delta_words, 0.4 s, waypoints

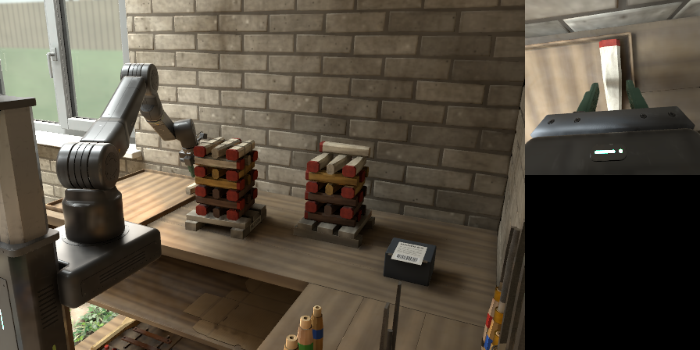R -264 555 1828, 17 94 30, 88 0 -47, 47. Base. Camera 625, 0 29 96, 100 -1 0

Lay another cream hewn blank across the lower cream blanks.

R right 7 down 43 away 13 B500500500
